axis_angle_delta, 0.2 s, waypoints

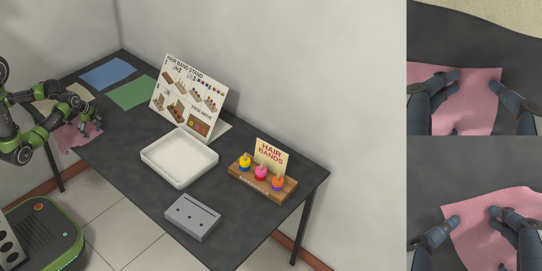R 456 -120 797, -2 0 -100, -100 9 2, 44, tips 0 -31 145, 12 30 147, -12 30 146. L 451 21 798, -3 0 -100, 100 6 -3, 44, tips 0 31 145, 12 -31 146, -12 -31 146. Base. Camera -278 -1570 2214, 53 50 -69, 69 -73 0

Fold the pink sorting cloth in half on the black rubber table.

right position: -0.3 0.0 -0.6; rotation: 0.07 0.99 0.10 1.2; gripper: 2.2; thumb: 0.0 1.5 -0.4; index: 0.0 -1.2 -0.3; middle: 0.0 -1.2 -0.3
left position: -0.3 0.0 -0.8; rotation: -0.01 0.98 -0.17 1.0; gripper: 1.7; thumb: 0.0 -1.9 -0.5; index: 0.0 1.5 -0.3; middle: 0.0 1.5 -0.3
base: 0.0 0.1 0.0
